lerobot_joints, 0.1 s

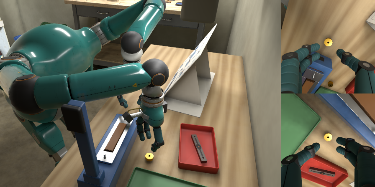R joints 129 56 -80 73 104 -96 -102, 611 -157 83, -1 0 -100, -85 52 1, 36, tips 0 -27 145, 12 26 146, -12 26 147. L joints 151 44 -99 100 -60 77 122, 451 -14 83, 0 0 -100, 74 68 1, 36, tips 0 27 146, 12 -26 147, -12 -25 147. Torso joints 324. Base. Camera 850 -608 588, -44 71 -55, 85 53 2
{"right_j1.pos": 129.2, "right_j2.pos": 55.9, "right_j3.pos": -80.3, "right_j4.pos": 73.4, "right_j5.pos": 103.6, "right_j6.pos": -96.4, "right_j7.pos": -102.0, "right_grip.pos": 28, "right_thumb_x.pos": 0.0, "right_thumb_y.pos": -26.9, "right_thumb_z.pos": 145.3, "right_index_x.pos": 11.5, "right_index_y.pos": 25.8, "right_index_z.pos": 146.1, "right_middle_x.pos": -11.5, "right_middle_y.pos": 25.9, "right_middle_z.pos": 146.5, "left_j1.pos": 151.2, "left_j2.pos": 44.0, "left_j3.pos": -98.7, "left_j4.pos": 99.6, "left_j5.pos": -59.6, "left_j6.pos": 76.8, "left_j7.pos": 122.2, "left_grip.pos": 29, "left_thumb_x.pos": 0.0, "left_thumb_y.pos": 27.4, "left_thumb_z.pos": 145.7, "left_index_x.pos": 11.5, "left_index_y.pos": -26.0, "left_index_z.pos": 146.8, "left_middle_x.pos": -11.5, "left_middle_y.pos": -25.4, "left_middle_z.pos": 146.7, "t1.pos": 324.4, "forward.pos": 0.0, "left.pos": 0.0, "turn_left.pos": 0.0}

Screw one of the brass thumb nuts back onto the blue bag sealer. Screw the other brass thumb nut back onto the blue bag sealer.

{"right_j1.pos": 127.6, "right_j2.pos": 56.1, "right_j3.pos": -80.3, "right_j4.pos": 74.6, "right_j5.pos": 102.7, "right_j6.pos": -94.9, "right_j7.pos": -101.3, "right_grip.pos": 28, "right_thumb_x.pos": 0.0, "right_thumb_y.pos": -27.0, "right_thumb_z.pos": 145.3, "right_index_x.pos": 11.5, "right_index_y.pos": 25.9, "right_index_z.pos": 146.0, "right_middle_x.pos": -11.5, "right_middle_y.pos": 26.0, "right_middle_z.pos": 146.5, "left_j1.pos": 149.9, "left_j2.pos": 43.7, "left_j3.pos": -99.4, "left_j4.pos": 100.7, "left_j5.pos": -61.0, "left_j6.pos": 75.1, "left_j7.pos": 123.0, "left_grip.pos": 29, "left_thumb_x.pos": 0.0, "left_thumb_y.pos": 27.9, "left_thumb_z.pos": 145.9, "left_index_x.pos": 11.5, "left_index_y.pos": -25.6, "left_index_z.pos": 146.9, "left_middle_x.pos": -11.5, "left_middle_y.pos": -25.7, "left_middle_z.pos": 146.8, "t1.pos": 324.4, "forward.pos": 0.0, "left.pos": 0.2, "turn_left.pos": 0.0}
